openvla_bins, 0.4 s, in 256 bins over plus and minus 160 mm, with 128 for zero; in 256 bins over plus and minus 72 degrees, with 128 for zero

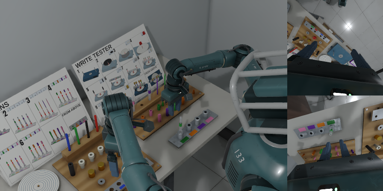R 123 58 1618, 3 74 67, -71 49 -51, 28. L -64 181 1194, 4 74 67, -27 65 -71, 110. Base. Camera 2134, -4 -74 -67

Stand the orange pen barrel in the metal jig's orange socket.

59 104 148 128 129 129 66 128 128 128 128 128 128 255 128 128 128
